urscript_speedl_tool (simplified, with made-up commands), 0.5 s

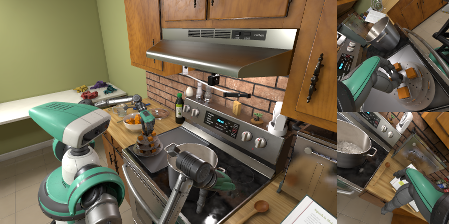R 124 500 428, 0 100 0, 82 0 57, 96, tips 15 -12 123, 21 106 124, 4 106 125, -13 107 122, -28 104 102. L -156 639 1086, 1 100 1, -64 0 76, 20, tips 24 -28 124, 23 -66 125, 5 -61 124, -10 -41 58, -21 -40 53. Base. Camera 784, -1 42 91, 100 3 0

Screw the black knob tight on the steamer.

right: speedl(in_tool([0.000, 0.000, 0.000, 0.00, 0.00, 0.00]), a=5)
right: rq_move(0)
right: set_thumb([0.000, 0.000, 0.000])
right: set_index([0.000, 0.000, 0.000])
right: set_middle([0.000, 0.000, 0.000])
right: set_ring([0.000, 0.000, 0.000])
right: set_little([0.000, 0.000, 0.000])
left: speedl(in_tool([0.001, 0.000, 0.000, 0.00, 0.00, 0.16]), a=5)
left: rq_move(242)
left: set_thumb([-0.012, -0.001, -0.002])
left: set_index([0.000, 0.000, 0.000])
left: set_middle([0.001, -0.002, 0.000])
left: set_ring([0.000, -0.001, -0.002])
left: set_little([0.000, -0.001, -0.003])
set_base([0.000, 0.000, 0.000])
